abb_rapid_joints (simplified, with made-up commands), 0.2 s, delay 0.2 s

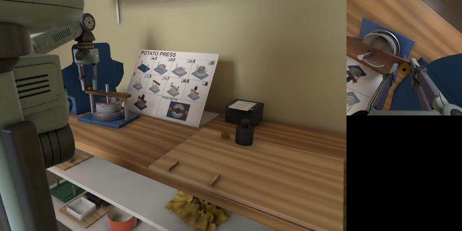R joints -71 106 74 72 79 110 152, 706 317 137, 0 0 -100, -39 92 0, 28. Torso joints 576. Base. Camera -60 -438 356, 85 41 -33, 43 -90 0
MoveAbsJ [-71.2,106.1,73.8,72.1,78.8,110.1,151.5], v10, fine, tool0;
g_MoveTo 27.9;
Set_torso [575.9];
Set_base [0.0,0.0,0.0];

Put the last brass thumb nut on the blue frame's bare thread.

MoveAbsJ [-71.1,106.2,73.7,72.1,79.0,109.9,151.9], v10, fine, tool0;
g_MoveTo 43.7;
Set_base [-0.2,-0.1,0.0];
